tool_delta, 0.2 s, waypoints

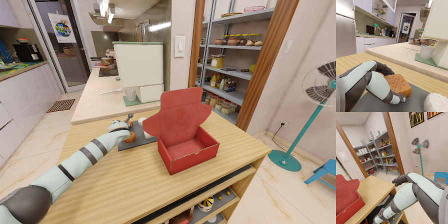R 412 190 82, -67 46 58, 67 3 74, 81, tips 13 -10 103, 18 89 104, 3 90 105. L -236 403 569, 26 56 78, 94 4 -34, 53, tips 13 -5 105, 18 -71 106, 3 -71 106. Base. Camera 434, 1 49 87, 100 -1 0

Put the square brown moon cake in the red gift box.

R500500500500500500500 L501501500500500500485t500493500i500500500m500498500 B500500500
